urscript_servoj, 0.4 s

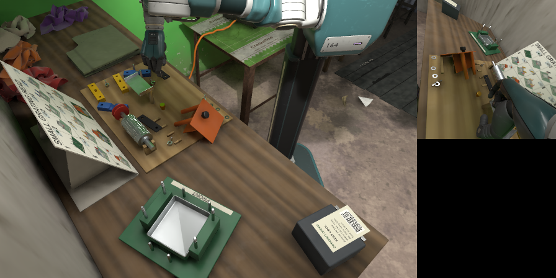R joints 131 61 75 109 89 96 18, -15 -545 925, -4 2 -100, 99 -16 -5, 24, tips 16 20 106, 16 74 107, 6 44 74, -10 40 66, -21 39 60. Torso joints 666. Base. Camera 838 -437 1556, -64 4 -77, 8 100 -2
servoj([2.2901, 1.0696, 1.3131, 1.8972, 1.5487, 1.6795, 0.3146])
rq_move(192)
set_thumb([0.016, 0.020, 0.106])
set_index([0.016, 0.074, 0.107])
set_middle([0.006, 0.044, 0.074])
set_ring([-0.010, 0.040, 0.066])
set_little([-0.021, 0.039, 0.060])
set_torso([0.666])
set_base([0.000, 0.000, 0.0000])

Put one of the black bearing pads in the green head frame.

servoj([2.3594, 1.3699, 1.1573, 1.7968, 1.8632, 1.7086, 0.5881])
rq_move(190)
set_ring([-0.010, 0.040, 0.067])
